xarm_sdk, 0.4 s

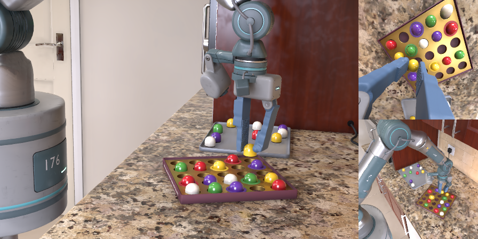R 593 12 77, -1 1 -100, -95 32 2, 23. Camera 727 -976 361, -26 94 -23, 96 27 2
arm.set_servo_cartesian([593.1, 11.6, 77.1, 179.1, 0.2, -108.8])
arm.set_gripper_position(220)

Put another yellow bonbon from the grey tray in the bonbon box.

arm.set_servo_cartesian([617.9, -52.7, 58.7, 179.4, 0.1, -108.8])
arm.set_gripper_position(216)
